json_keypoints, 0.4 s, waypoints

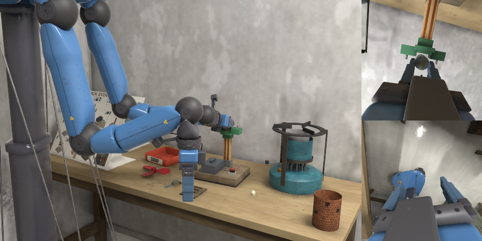R 444 -293 210, 0 0 -100, 0 -100 0, 94. L 589 358 235, 41 84 -35, -90 44 -1, 35. Base. Camera 464 -1361 666, -4 97 -24, 100 4 0
{"right": {"points": [444.1, -293.0, 329.8, 444.4, -236.0, 209.8, 444.4, -350.0, 209.9]}, "left": {"points": [540.2, 257.5, 277.8, 564.6, 370.3, 235.2, 614.0, 346.4, 235.5]}, "base": [0.0, 0.0, 0.000]}

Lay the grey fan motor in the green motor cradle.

{"right": {"points": [443.8, -292.9, 329.8, 444.1, -236.0, 209.8, 444.0, -350.0, 209.9]}, "left": {"points": [540.0, 256.2, 264.3, 568.0, 367.8, 223.1, 609.9, 347.6, 223.0]}, "base": [-0.3, 0.3, 0.000]}
